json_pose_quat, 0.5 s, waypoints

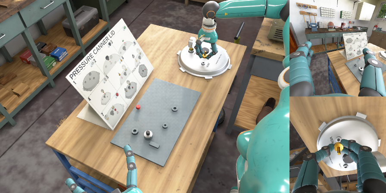R 433 -487 942, -1 0 -100, 98 -21 -1, 15, tips 0 -16 145, 12 15 146, -12 16 146. L 451 288 1182, 88 -47 -7, -47 -88 2, 126, tips 0 75 145, 12 -74 147, -12 -74 147. Base. Camera 211 446 1709, 35 -56 -75, -88 -47 -7
{"right": {"position": [0.433, -0.487, 0.942], "rotation": [0.003, -0.779, -0.628, 0.005], "gripper": 0.015, "thumb": [0.000, -0.016, 0.145], "index": [0.012, 0.015, 0.146], "middle": [-0.012, 0.016, 0.146]}, "left": {"position": [0.451, 0.288, 1.182], "rotation": [0.173, 0.713, -0.169, 0.658], "gripper": 0.126, "thumb": [0.000, 0.075, 0.145], "index": [0.012, -0.074, 0.147], "middle": [-0.012, -0.074, 0.147]}, "base": [0.000, 0.000, 0.000]}

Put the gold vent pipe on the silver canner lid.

{"right": {"position": [0.432, -0.493, 0.943], "rotation": [-0.002, -0.781, -0.624, 0.004], "gripper": 0.000, "thumb": [0.000, -0.002, 0.138], "index": [0.012, 0.002, 0.142], "middle": [-0.012, 0.003, 0.141]}, "left": {"rotation": [0.174, 0.713, -0.169, 0.658]}}
